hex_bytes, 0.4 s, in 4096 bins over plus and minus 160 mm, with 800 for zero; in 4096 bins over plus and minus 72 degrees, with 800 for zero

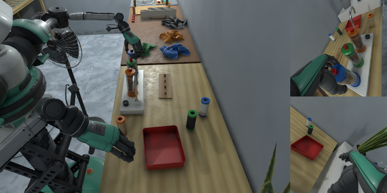R -122 502 332, 0 100 0, 100 0 0, 96, tips 15 -12 123, 21 106 124, 4 106 125, -13 107 122, -28 104 102. L -107 622 1100, -1 100 0, -73 -1 68, 68, tips 15 -5 124, 21 -89 126, 4 -88 126, -12 -89 122, -28 -90 109. Base. Camera 806, -3 66 75, 100 4 0

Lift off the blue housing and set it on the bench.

8008008008008008000008008008008008008008008008008008008008008008007FA7FE7F88007F1D446977FF7C48008008628007FD8458008008438007FC8327FD800800800
